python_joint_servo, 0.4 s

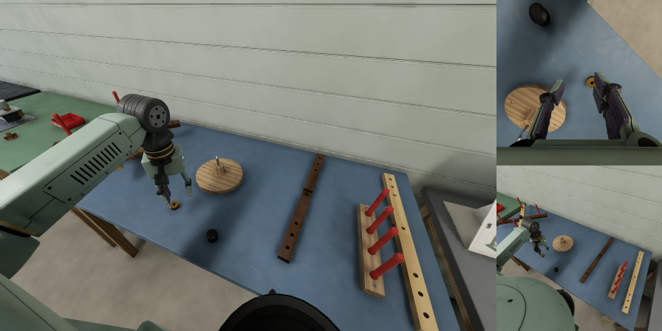R joints -115 102 74 114 72 100 140, 463 352 93, 0 -1 -100, -61 79 -1, 50. Torso joints 587. Base. Head 23 42. Camera 233 33 503, 68 29 -67, 39 -92 0
arm.servo_j([-2.006, 1.776, 1.289, 1.983, 1.257, 1.741, 2.446])
arm.gripper.move(0.050)
torso.move(0.587)
base.move(0.000, 0.000, 0.000)
head.move(0.400, 0.735)

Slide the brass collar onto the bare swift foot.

arm.servo_j([-1.999, 1.735, 1.366, 1.901, 1.351, 1.704, 2.478])
